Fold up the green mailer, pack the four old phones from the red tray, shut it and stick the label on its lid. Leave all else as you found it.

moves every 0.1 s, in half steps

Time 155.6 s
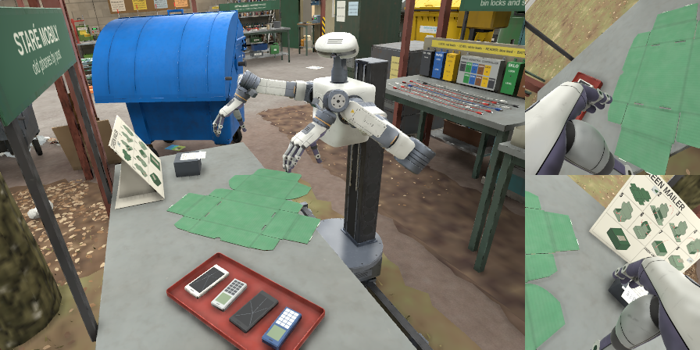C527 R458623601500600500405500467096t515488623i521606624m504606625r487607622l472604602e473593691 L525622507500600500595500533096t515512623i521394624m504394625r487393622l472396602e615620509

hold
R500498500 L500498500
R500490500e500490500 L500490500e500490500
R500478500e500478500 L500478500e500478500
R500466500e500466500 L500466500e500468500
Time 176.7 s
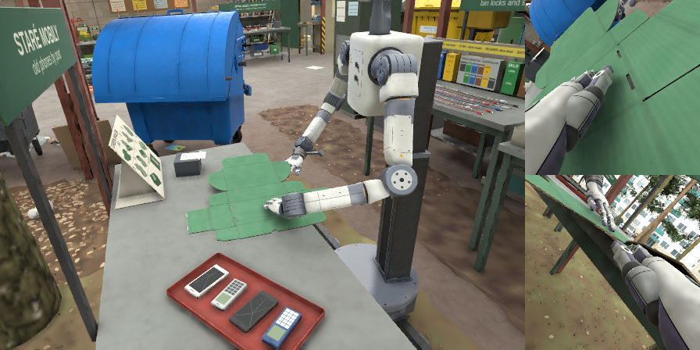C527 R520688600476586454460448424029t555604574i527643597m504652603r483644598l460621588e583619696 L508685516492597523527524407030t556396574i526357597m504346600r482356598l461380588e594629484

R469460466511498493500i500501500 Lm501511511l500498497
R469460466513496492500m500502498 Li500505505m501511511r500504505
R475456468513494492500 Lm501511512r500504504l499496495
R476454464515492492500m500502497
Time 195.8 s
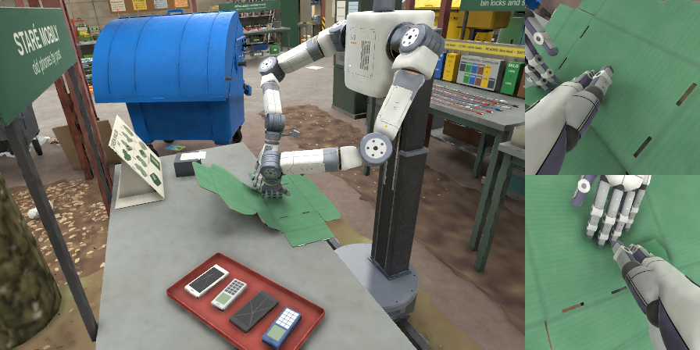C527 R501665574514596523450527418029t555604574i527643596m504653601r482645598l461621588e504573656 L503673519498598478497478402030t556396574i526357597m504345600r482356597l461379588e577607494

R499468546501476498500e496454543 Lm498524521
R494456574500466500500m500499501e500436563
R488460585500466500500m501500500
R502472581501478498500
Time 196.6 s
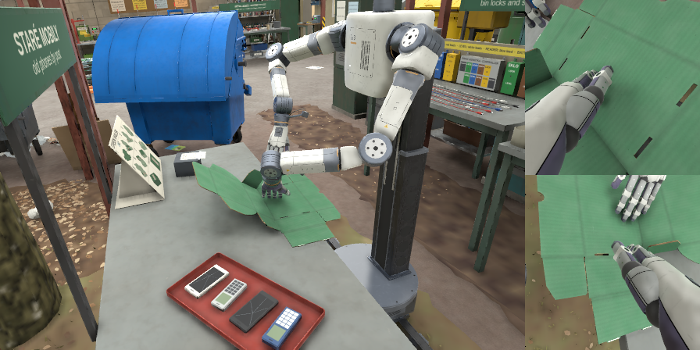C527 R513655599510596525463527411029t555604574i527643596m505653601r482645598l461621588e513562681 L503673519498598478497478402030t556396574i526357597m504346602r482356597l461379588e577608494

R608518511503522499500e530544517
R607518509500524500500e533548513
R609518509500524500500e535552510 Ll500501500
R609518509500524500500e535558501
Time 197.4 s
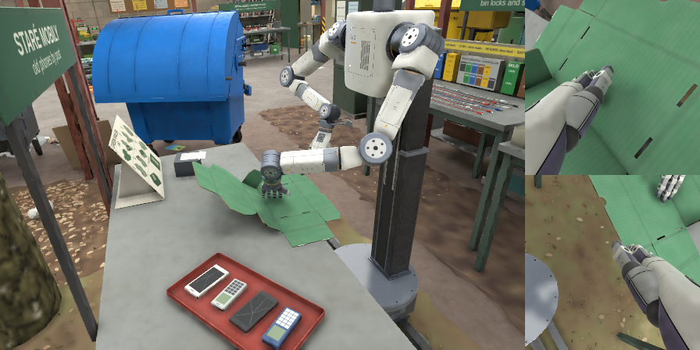C527 R560668601517597518433525430029t555604574i527643596m505653601r482645598l461621588e529587681 L503673520498598478497478402029t556396574i526357597m504347602r482356597l461380589e577607494

R546588458494520506500e543584449
R515574448494516504500e529564446
R477542442497508503500e504536451
R462504445496504505500e489514463
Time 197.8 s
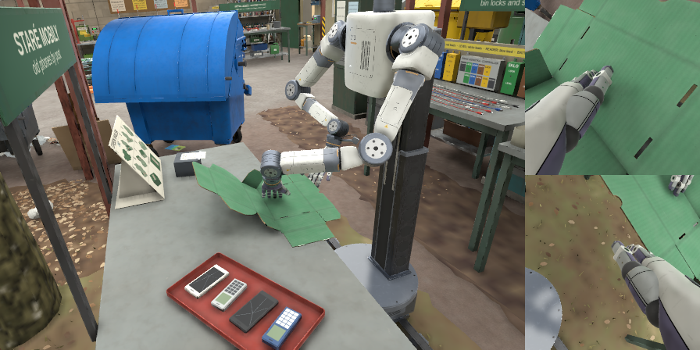C527 R563680592516598514426521436029t555604574i527643596m505653601r482645598l461621588e534600670 L503673520498598478497478402029t556396574i526357597m504347602r482356597l461380588e577608494

R473474455492500510500 Lm498523519
R481452462492498510500
R482436466494496506500m500501500 Lm502520516
R469428466499494502500r501504496e469486485 Lm502519516
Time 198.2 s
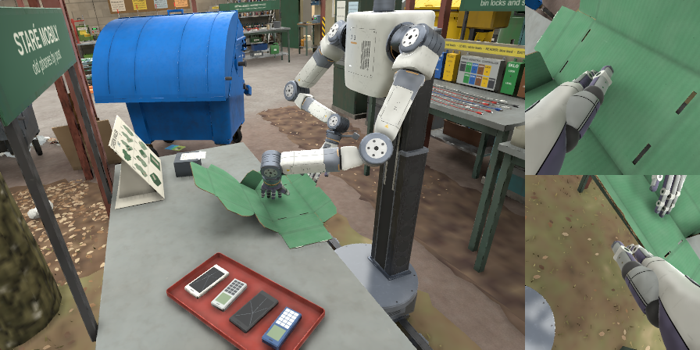C527 R559672584511599509425514435029t555604574i527643596m505653602r482641602l461621588e533601667 L503672519498598479498479402028t556396574i526357597m501350605r482356597l461379588e578607493

R451428469503494497500m499500500r501504495e453474482 Lm503518515
R436438470506494494500m499501499r501506493 Lm503517515
R426454469507496492500m499500500r500506493 Lm504518515
R420470469510498491500m500500499r500506493l499503495 Lm504517514
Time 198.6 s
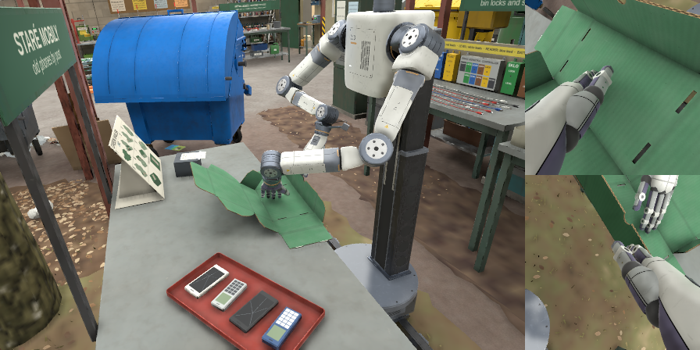C527 R547660578516598514428522434029t555604574i527643596m504653603r483642601l461621588e524596663 L502672519497598479499479402028t556396574i526357597m502349605r482356597l461379588e578608493

R417488470510498491500m501501498l499502497e456468475 Lm505516514
R424508474506498494500r499506492l500499500e465474478
R437530479503498497500m500502498 Lm505515513
R458532488r498502497l500503497 Lm505515513
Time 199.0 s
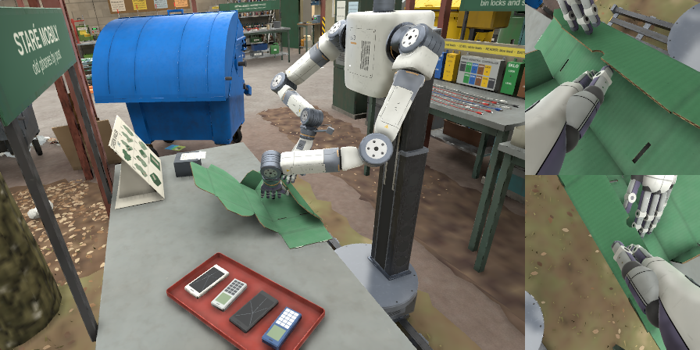C527 R535662573520596518429527434027t555604574i527643596m504650606r483648593l461618591e517591659 L502672518497598478499478402028t555396574i526357597m502349604r482356597l460379588e578608493

R476520496500500500500r499498503l499504495 Lm506514513
Rm499505494r500497504 Lt501500500m507514512
Rm498506493 Lm507513512
R485512499 Lt500499499m508513511
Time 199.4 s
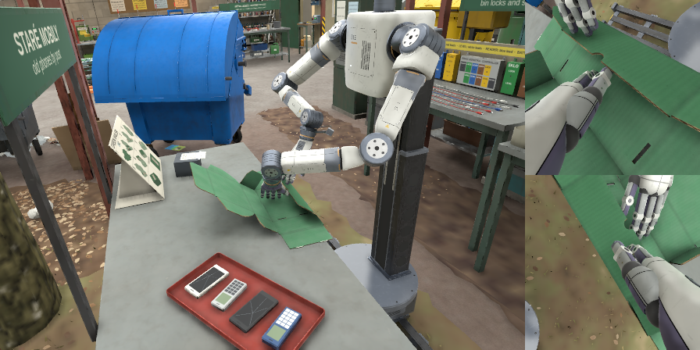C527 R534662573517597516429523434027t555604574i527643596m506648607r482645597l461620588e518592659 L502672518497598478500478402028t554396575i526357597m502349604r482356597l460379588e578608493

Rm497507492 Lt502500499m508512511
Rm497508491
Rm496509491 Lm508512511
Rm496509491 Lt503500498m508512511
R499498508506498494500m496509490 Lm509511510
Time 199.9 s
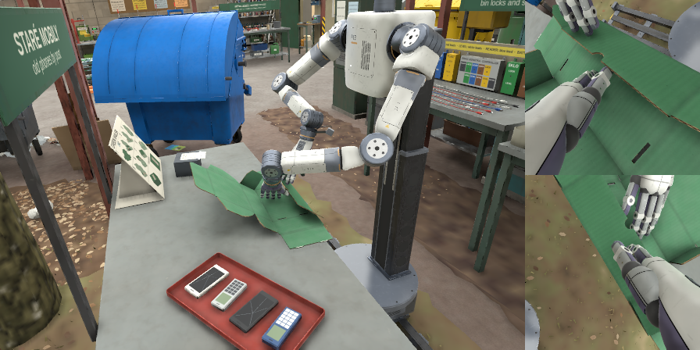C527 R534663573517597516429523434027t555604574i527643596m506649607r482645597l461620588e518592659 L502672518497597478500478403028t554396575i526357597m503348603r482356597l460379588e578608493

R521480524506492494500m496510488 Ll500501500
R533470547506482494500m495509488 Lt502501500
R531474570504472495500 Lt500501501m508511511l500498497
R522492584503466497500m498503495e505448573 Lt498500501
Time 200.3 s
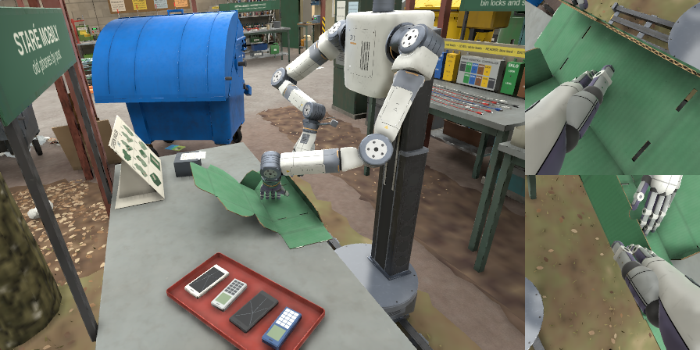C527 R540658584516596521440526424033t555604574i527643596m502660593r482645597l461620588e518588667 L502673518498598478500478402030t557396574i526357597m505347602r482356597l461381590e578608493

R516514590503466499500m499500500e512448576
R505530590501466498500m500498503e519446576 Ll499497496
R494540593501466498500m501497505 Lm507511510
R478540590501466498500m502495507
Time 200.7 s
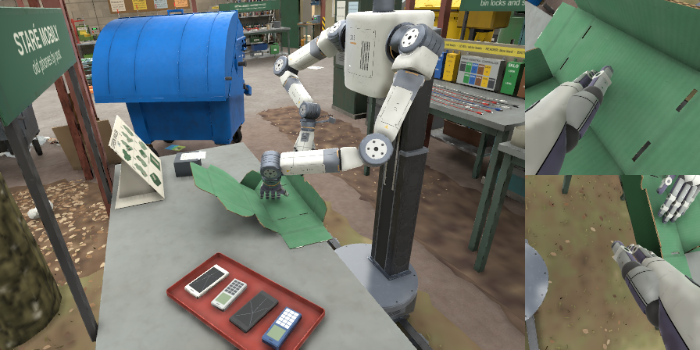C527 R541663601511596525459527413032t555604574i527643596m502659595r482645597l460620588e522576683 L502673518498598478500478402029t555396574i526357597m505347602r482356597l461380589e578607493

R465534579501466498500m502495506
R444520549500468500500m502496505
R426500507500476500500
R413484477500480500500e450462466
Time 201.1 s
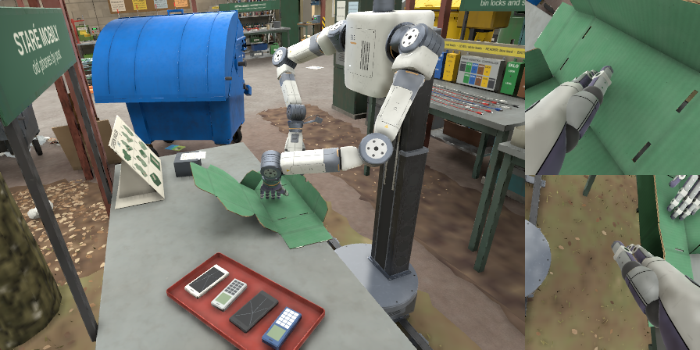C527 R528667610505596526481527406029t555604574i527643596m505653602r483645598l460621588e521567688 L502673518498597478501478402029t555396574i526357597m505347602r482356597l461380589e578607493

R407478464501476498500e440458452 Lm506510510
R410482459501470498500e439462442 Lm506510510
R429490453500466500500r498501499e441468431 Lm506510510
R443502445500464500500e446482423
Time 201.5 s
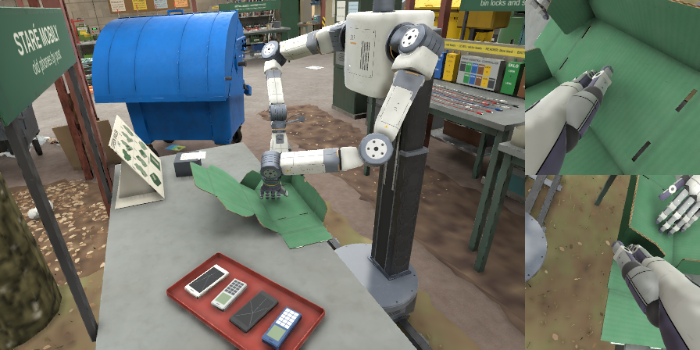C527 R511664601499596527503527404028t555604574i527643596m506651604r482645597l460621588e509558676 L502673518498597478500478402029t555396574i526357597m505346602r482356597l461380589e578608493

R452514435500464500500m498502497e457504420
R467518434500462500500m498503497e465510423
R488514441500462500500i499500501m499501499r501500500
R505510455500464500500
